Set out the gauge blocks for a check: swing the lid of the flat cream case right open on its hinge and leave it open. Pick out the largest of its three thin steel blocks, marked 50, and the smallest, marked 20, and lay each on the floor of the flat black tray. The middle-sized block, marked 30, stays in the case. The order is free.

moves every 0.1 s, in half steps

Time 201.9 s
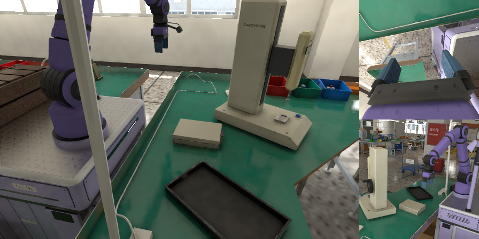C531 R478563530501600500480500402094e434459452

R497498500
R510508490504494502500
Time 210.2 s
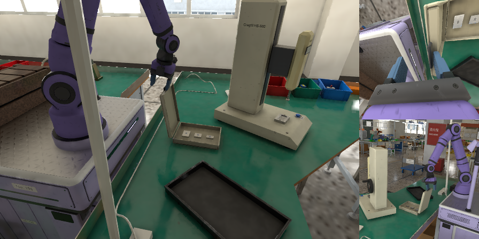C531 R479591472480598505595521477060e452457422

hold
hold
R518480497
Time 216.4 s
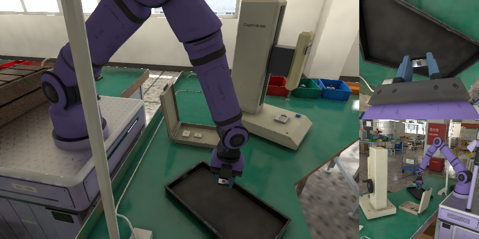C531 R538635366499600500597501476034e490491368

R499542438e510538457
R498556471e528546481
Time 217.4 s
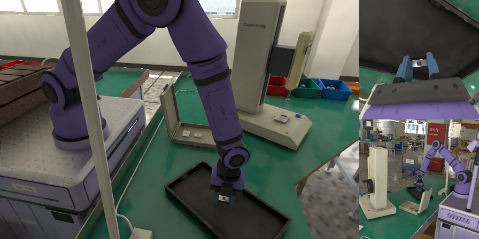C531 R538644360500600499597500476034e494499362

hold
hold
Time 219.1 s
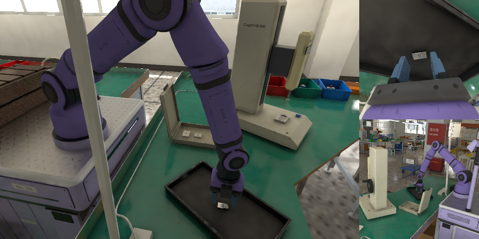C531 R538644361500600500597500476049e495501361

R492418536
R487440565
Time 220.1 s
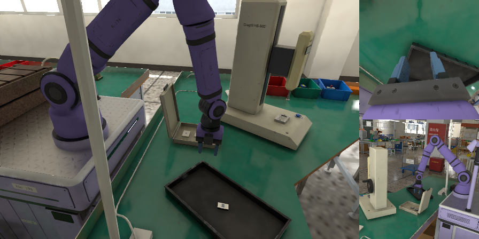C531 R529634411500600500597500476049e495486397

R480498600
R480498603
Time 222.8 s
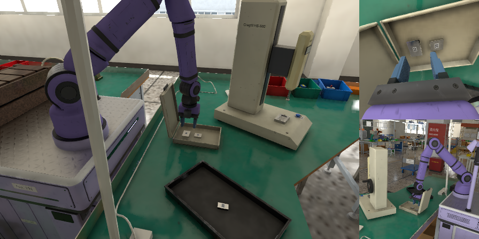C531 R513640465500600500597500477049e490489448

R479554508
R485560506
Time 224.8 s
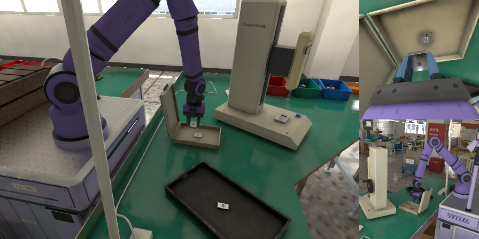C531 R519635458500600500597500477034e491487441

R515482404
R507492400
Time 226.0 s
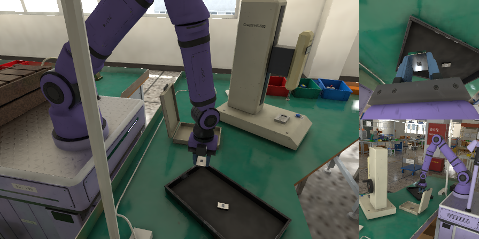C531 R522634390500600500597500477034e491484388

R504510402
R503522410
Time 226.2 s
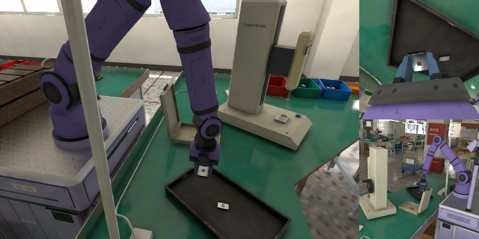C531 R523636379500600500597500477034e490485379

R502544443
R500556477
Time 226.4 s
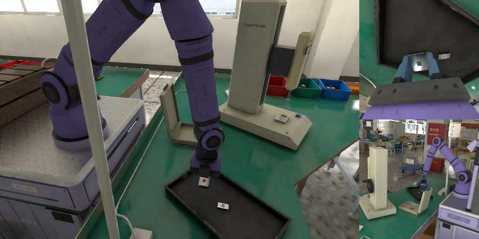C531 R523641374500600500597500477034e492490373

R498538497
hold
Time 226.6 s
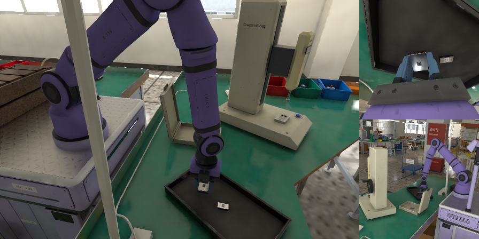C531 R523645374500600500597500477034e495494374

hold
R498496501
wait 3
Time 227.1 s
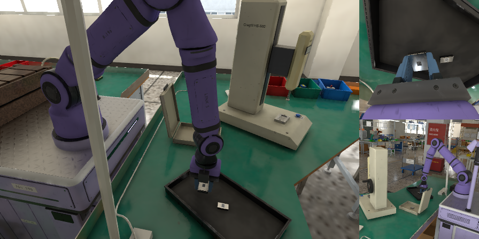C531 R523645374500600500597500477034e495494374

R500498503
hold
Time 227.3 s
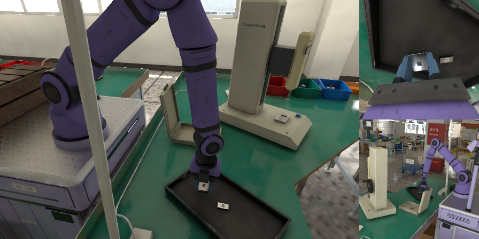C531 R523645374500600500597500477034e495494374

hold
R498496501
hold
R498506501
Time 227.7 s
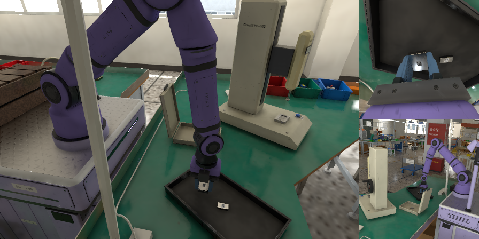C531 R523645374500600500597500477034e495493374

R498526501
R498536501
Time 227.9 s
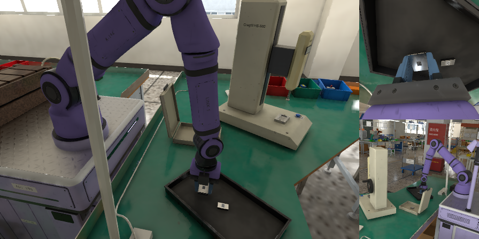C531 R523649374500600500597500477034e497496374

R498534501
R500526500
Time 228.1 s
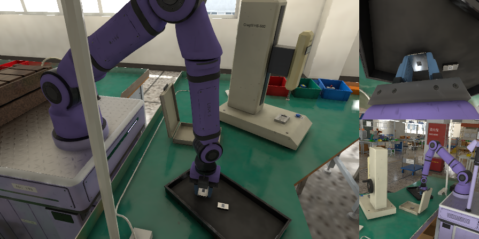C531 R523652374500600500597500477034e500499375

R500514500
R498506501500500500515
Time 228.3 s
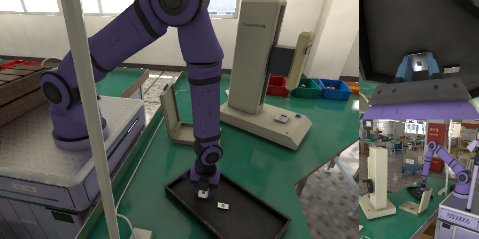C531 R523654374500600500597500477036e502501375

hold
hold
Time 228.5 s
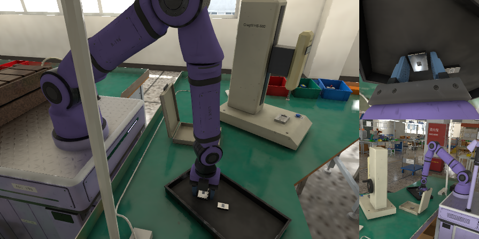C531 R523654374500600500597500477049e502502375

hold
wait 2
R498470501
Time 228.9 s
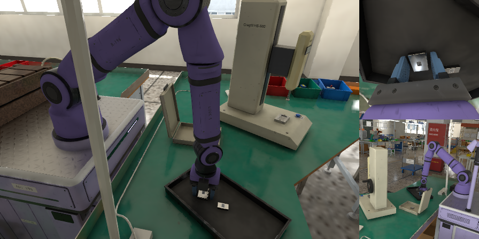C531 R523654374500600500597500477049e502502375

R498440501500500500518
R498420501
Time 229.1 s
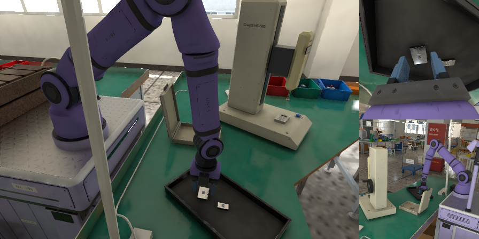C531 R523646374500600500597500477062e498496374

R498410501500500500534
R497408502
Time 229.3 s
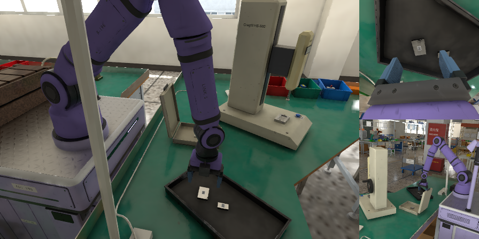C531 R523635374500600499597500477084e490488373

R498414501500500500509
R498430501
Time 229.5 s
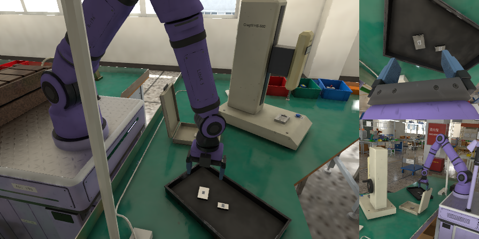C531 R523626374500600499597499477094e483482373

R498448501
R498474501
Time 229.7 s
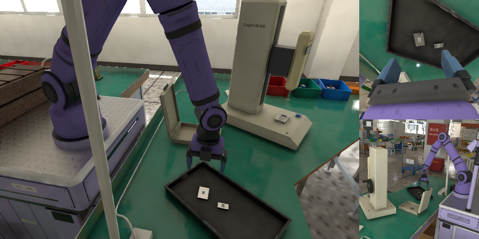C531 R523622374500600499597500477094e478478372

R498490501
hold
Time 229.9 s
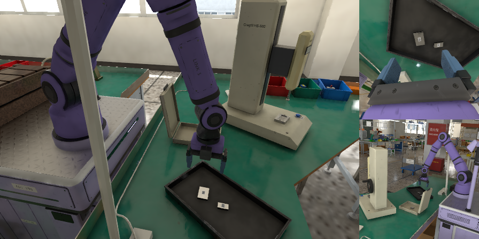C531 R523622374500600499597500477094e478477372

hold
hold
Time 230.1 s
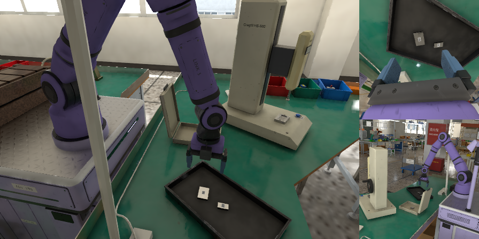C531 R523622374500600499597500476094e478477372

hold
hold
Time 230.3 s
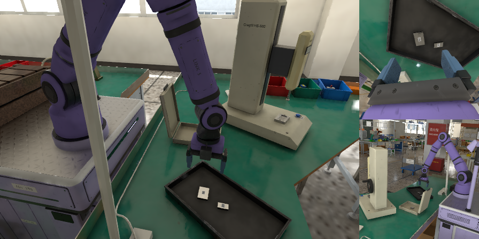C531 R523622374500600499597500477094e478477372

hold
hold
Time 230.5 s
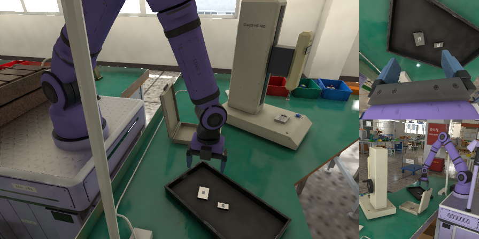C531 R523622374500600499597500477094e478477372

done
